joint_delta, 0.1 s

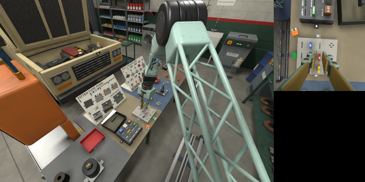R joints -44 55 93 10 36 40, 597 595 87, -12 3 -99, 8 100 2, 21. Torso joints 295. Camera 47 260 871, 60 44 -67, 59 -80 0

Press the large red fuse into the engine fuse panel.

R482498515411448552500
